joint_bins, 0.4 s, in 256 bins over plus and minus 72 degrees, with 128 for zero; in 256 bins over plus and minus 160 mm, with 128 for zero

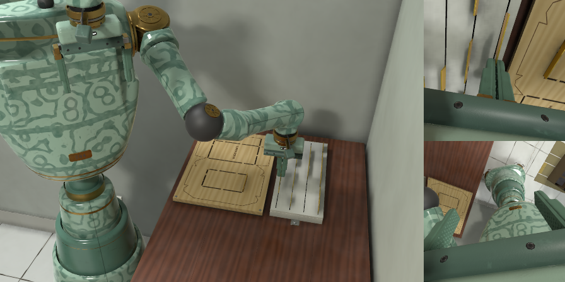R joints 135 2 -92 82 -88 116 -138, 344 56 514, 0 0 -100, 0 -100 0, 110. L joints 71 3 110 99 -37 -91 -116, 261 557 53, 1 0 -100, -56 -83 -1, 1. Torso joints 428. Base. Camera 1180 -36 961, -75 30 -59, 37 93 0

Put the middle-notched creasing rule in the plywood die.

128 128 128 128 128 128 128 255 137 119 134 147 125 134 151 0 128 128 128 128
